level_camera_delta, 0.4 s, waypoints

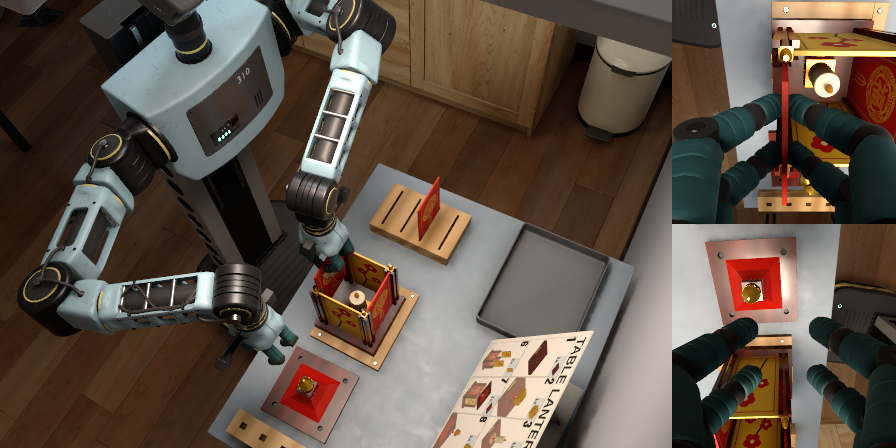R -239 1073 390, -1 100 1, -86 -2 51, 31, tips 19 -24 131, 19 24 131, -19 24 131, -19 -24 131. L -136 1113 567, 0 100 0, 86 0 -50, 0, tips 19 7 130, 19 -6 130, -19 -6 130, -19 7 130. Base. Camera 1317, -10 86 50, 99 11 0

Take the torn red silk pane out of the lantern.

R501500502500500500501t500500499i500500500m500500500r500500500 L503366502500500500500t500480488i500529479m500529479r500469479 B500500500
